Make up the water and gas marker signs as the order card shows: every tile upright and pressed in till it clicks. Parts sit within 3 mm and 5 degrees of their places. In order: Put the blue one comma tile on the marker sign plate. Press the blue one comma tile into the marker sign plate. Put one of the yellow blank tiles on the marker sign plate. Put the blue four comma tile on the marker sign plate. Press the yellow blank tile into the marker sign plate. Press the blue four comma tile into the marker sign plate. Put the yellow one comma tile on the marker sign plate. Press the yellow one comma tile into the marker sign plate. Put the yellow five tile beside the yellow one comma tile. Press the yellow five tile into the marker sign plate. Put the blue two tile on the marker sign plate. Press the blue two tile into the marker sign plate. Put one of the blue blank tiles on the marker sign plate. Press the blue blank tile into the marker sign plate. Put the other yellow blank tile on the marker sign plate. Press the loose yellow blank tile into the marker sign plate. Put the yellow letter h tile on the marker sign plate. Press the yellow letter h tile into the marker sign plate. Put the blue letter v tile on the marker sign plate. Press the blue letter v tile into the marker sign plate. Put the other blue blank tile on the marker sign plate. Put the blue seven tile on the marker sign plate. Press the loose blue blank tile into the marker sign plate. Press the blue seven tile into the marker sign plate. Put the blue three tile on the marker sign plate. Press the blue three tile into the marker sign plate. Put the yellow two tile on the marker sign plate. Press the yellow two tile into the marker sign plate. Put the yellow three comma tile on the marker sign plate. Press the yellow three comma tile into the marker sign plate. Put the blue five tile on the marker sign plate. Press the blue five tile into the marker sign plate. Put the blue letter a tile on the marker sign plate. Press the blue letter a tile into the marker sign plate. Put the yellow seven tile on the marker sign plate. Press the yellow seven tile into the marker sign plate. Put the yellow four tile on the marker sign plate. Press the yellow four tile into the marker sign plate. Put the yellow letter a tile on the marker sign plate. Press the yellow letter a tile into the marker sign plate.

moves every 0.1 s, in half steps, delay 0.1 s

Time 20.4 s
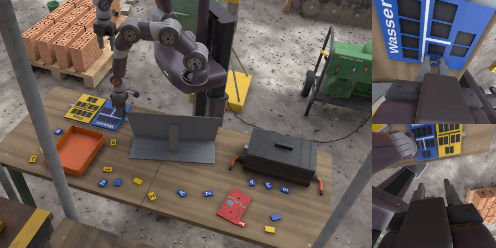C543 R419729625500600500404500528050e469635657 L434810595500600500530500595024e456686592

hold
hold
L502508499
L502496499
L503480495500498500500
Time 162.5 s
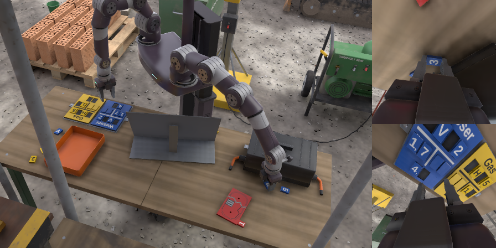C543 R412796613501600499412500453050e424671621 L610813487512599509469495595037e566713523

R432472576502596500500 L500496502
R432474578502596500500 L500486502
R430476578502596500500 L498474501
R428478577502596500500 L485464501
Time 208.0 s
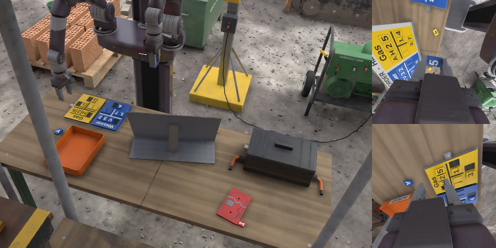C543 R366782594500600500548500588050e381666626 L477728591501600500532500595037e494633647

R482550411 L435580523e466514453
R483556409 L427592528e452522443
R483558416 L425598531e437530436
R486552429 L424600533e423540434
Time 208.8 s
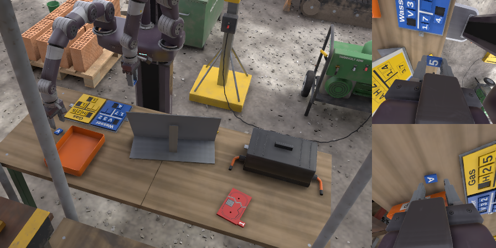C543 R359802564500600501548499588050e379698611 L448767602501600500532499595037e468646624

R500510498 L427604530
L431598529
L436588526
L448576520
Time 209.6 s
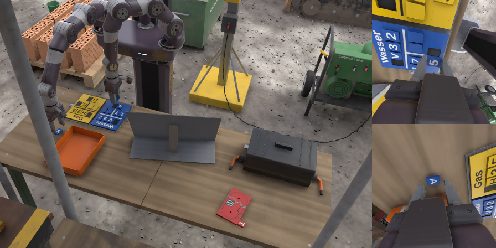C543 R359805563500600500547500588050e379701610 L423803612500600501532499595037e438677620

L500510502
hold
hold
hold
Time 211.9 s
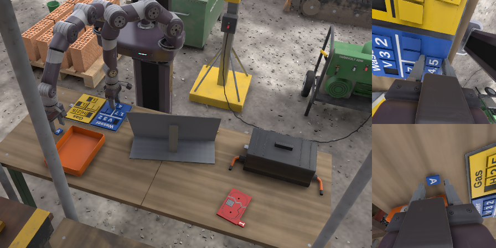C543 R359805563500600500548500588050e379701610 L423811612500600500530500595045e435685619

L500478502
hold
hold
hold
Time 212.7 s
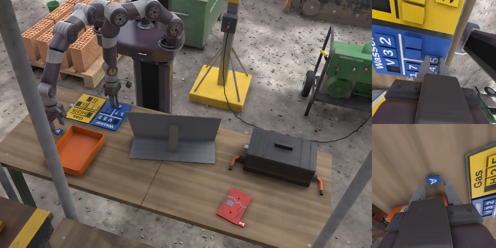C543 R359805563500600500548500588050e379701610 L422808612500600501530499595024e436682620

L501504502
L501512502
L502516500
L502518500
L502520500
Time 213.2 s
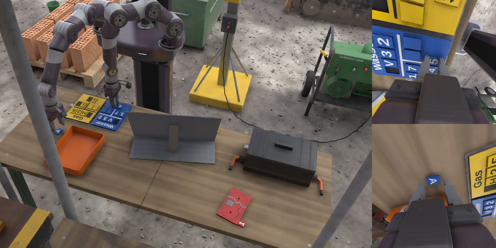C543 R359805563500600500548500588050e379701610 L422810612500600500530499595024e436684619

hold
L502520500
hold
hold
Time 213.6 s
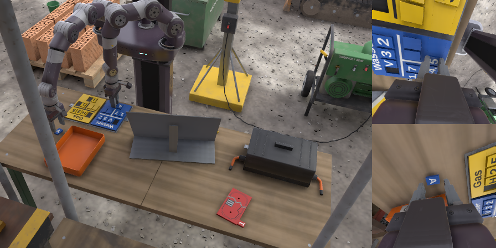C543 R359805563500600500547500588050e379702610 L422810612500600500530500595024e435684619

R498510500 L502508500
R497522497 L504498501
R498526500 L508480500
R502520500 L517464498500498500526
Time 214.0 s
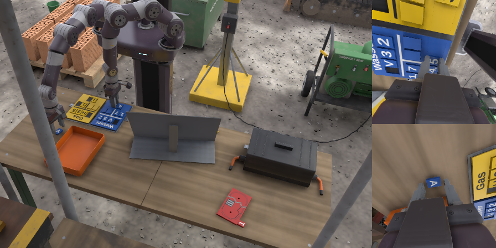C543 R358808562500600500548500588050e379704610 L423810612500600500530499595024e436684619

R503512503 L542462489500496500500
R503506503 L568472481500494500500
L595480472500492500500
R502500500500500500476 L614486464500490500500
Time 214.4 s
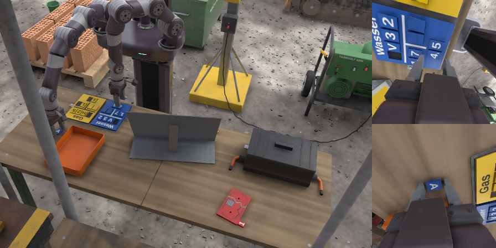C543 R358811562500600500548500588050e378707610 L433803609500600500527500596050e441677617

L625492460500490500500
L631492462500490500500
L631492462500490500500
L631494460500490500500
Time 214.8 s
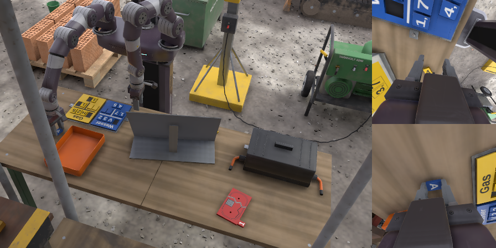C543 R358811562500600500548500588037e378708610 L459801600499600501520500598050e458673604

R501488502 L629496459500490498500
R501476502 L629498459499488498500
R503468503500494500500 L629500459499488498500
R507466506500486500500 L629502459499490498500
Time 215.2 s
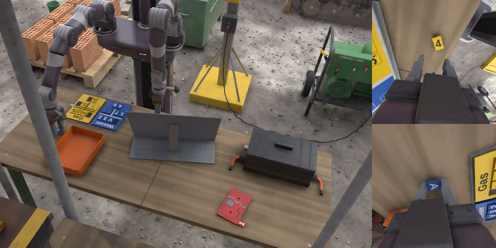C543 R358808562500600500547500588037e378705610 L486801591499600501512499599050e484673594

R516462510500470500500 L628502457499490498500
R526458512500454500500 L626504456498490500500
R541456518500434500500 L621504459500488500500
R554458523502420499500 L612502461500488500500
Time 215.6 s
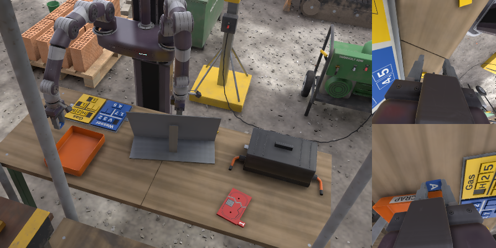C543 R363800564500600499522501597037e380696611 L513802582500600501505499600050e508674592

R564464526502410499500 L596504468498490500500
R569474523500406498500 L578508476499494498500
R572484524500406498500 L553514484499496498500
R573490522502406499500 L533518490499496498500
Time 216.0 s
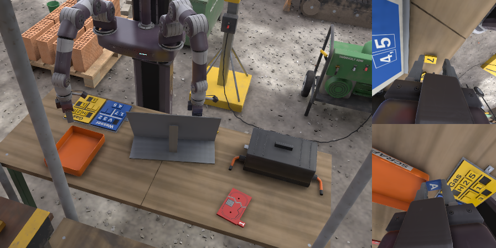C543 R377794568500600499458500591037e388685612 L531803575499600501499499600050e523678593

R573494522502406499500 L515514496
R573496522500406498500 L504508499
R573500522500406498500
R572504524500406498500
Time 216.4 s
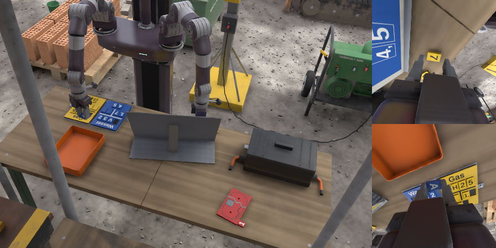C543 R393793572500600500410500543037e397680613 L534806574500600500497500600050e526681592

R572508524500406498500
R571514523500406500500
R571518523500406500500
R569518521500406498500
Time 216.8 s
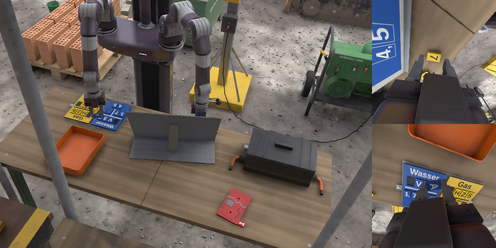C543 R408796576499600500403499475037e407680613 L534806574500600500497500600050e526681592

R565520522500406498500
R557522520500408498500
R548520516500420498500
R538518513499436498500
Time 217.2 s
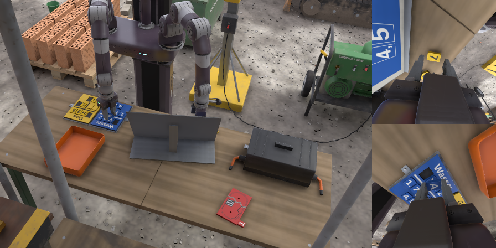C543 R422800580499600501440500420037e417682613 L534806574500600500497500600050e526681592

R525516508499454498500
R515514508500468500500
R507510506500482500500
R501508502
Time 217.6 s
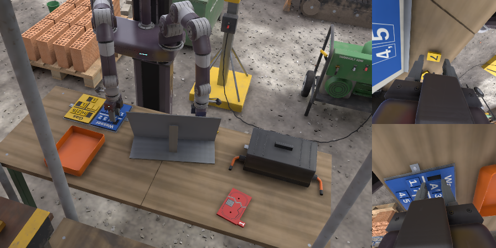C543 R427804581500600500468500405037e421685613 L534806574500600500497500600050e526681592

hold
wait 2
R499498504
hold
L497498503
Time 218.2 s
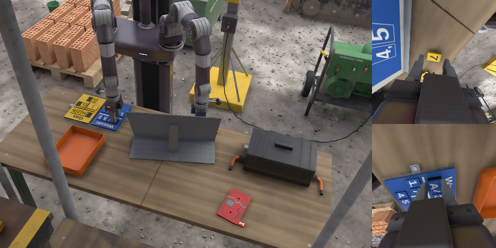C543 R427805581500600500469500405037e421686613 L534806574500600500497500600050e526681592

R497498503 L495498505
hold
R497498503
hold
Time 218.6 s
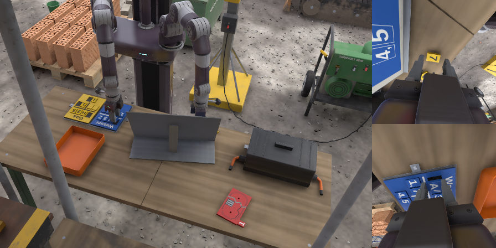C543 R427805581500600500469500405037e421686613 L534806574500600500497500600050e525681592

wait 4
R499506498
R499514496
R500518498
R500516500
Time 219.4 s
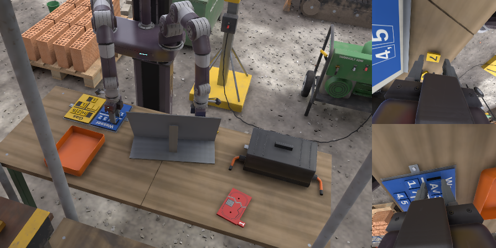C543 R427806581500600500469500405037e421688612 L534806574500600500497500600050e525681592

R500514502
R499510504500500500510
R500504502500500500508
hold
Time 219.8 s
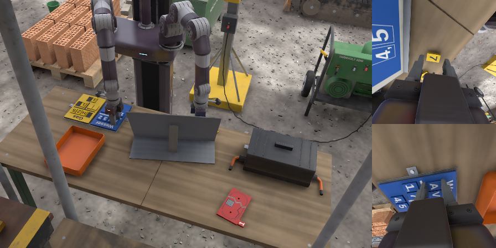C543 R427809580500600500469500405042e422691611 L534806574500600500497500600050e525681592

hold
hold
R500488502
R500478502
hold
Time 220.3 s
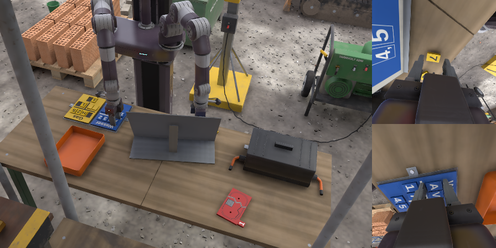C543 R427809580500600500469500405045e422690612 L534806574500600500497500600050e525681592

hold
hold
R498498501500500500479
hold
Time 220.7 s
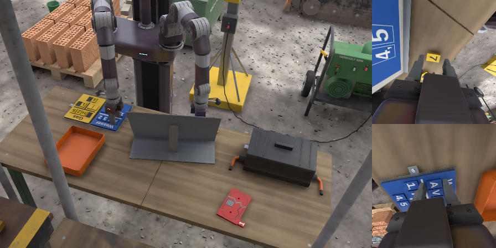C543 R427807580500600500469500405045e422689612 L534806574500600500497500600050e525681592

hold
hold
hold
hold
hold
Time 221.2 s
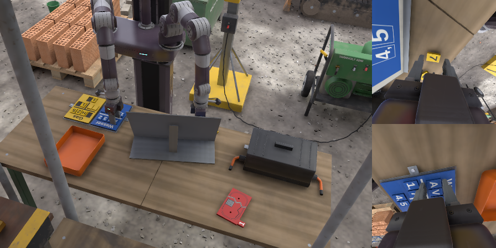C543 R427807580500600500469500405027e421689612 L534806574500600500497500600050e525681592

hold
R499504504
R499514504
R500520502
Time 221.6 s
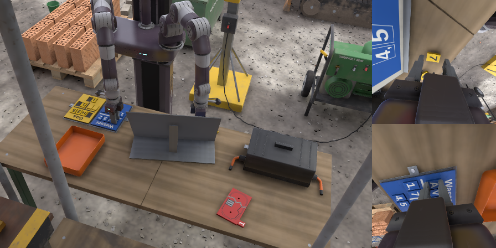C543 R427808580500600500469500405024e422689612 L534806574500600500497500600050e525681592

R500524502
R498526501
R498528501
hold
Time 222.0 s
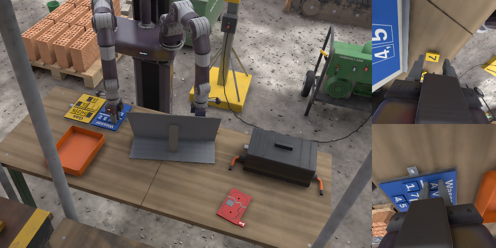C543 R427809580500600500469500405024e422691611 L534806575500600500497500600050e525681592

hold
hold
R498514501 L503510497
R498500501 L505522495
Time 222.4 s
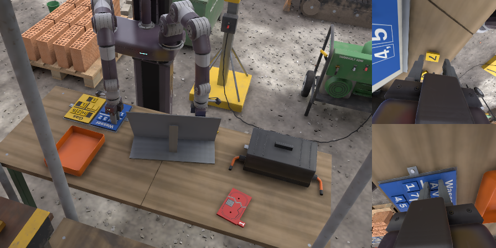C543 R427809580500600500469500405024e422691611 L534806575500600500497500600050e525682592

R493482502500502500500 L505526497
R485466504498506500526 L502522500
R461458509500510500500 L499514506
R435462513500516500500 L499506506
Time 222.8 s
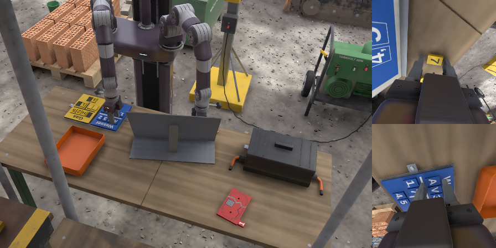C543 R425804580500600500466500406050e420687613 L535812574500600500497500600050e527686591

R408470515500524500500
R387478516500532500500 L498500501500500500476
R374480519500534500500
R369480522500534500500
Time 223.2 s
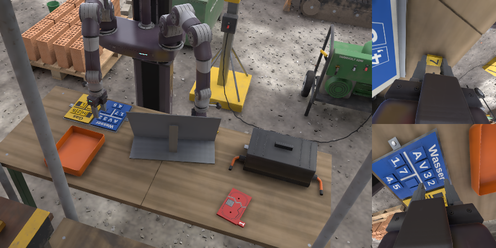C543 R405799584501600500449500414050e408680614 L535813574500600500497500600037e527687591

R367482522502536500500
R376486519501534502500
R421492512500520502500e459498507 L500498502e494504509
R470496505500508502500
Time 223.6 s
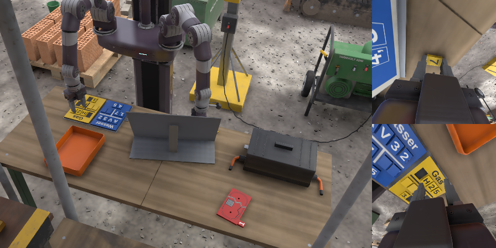C543 R379795588501600500430500428050e389677618 L535813574500600500497500600037e527687591

hold
R500498502
hold
hold
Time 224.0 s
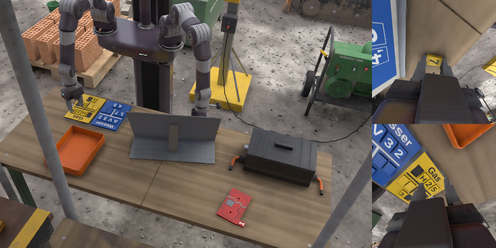C543 R378795588500600500429500429050e387676618 L535813574500600500497500600037e527688592

R466498506500508500500 L498492501
R414494514500522500500 L498480501
R382494519500532500500 L491468504500498500500
R380494520500536500500 L477460511500494500500
